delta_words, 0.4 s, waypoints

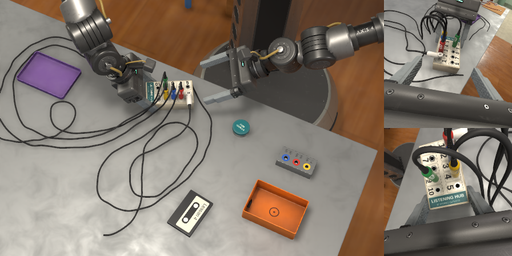R -77 1370 895, 53 85 4, 6 0 -100, 70. L 63 1320 903, -88 47 -5, -6 0 100, 98. Camera 1395, 2 86 50, 100 -2 0

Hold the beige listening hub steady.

R up 1 away 1 tipaway 0 close 20 L right 0
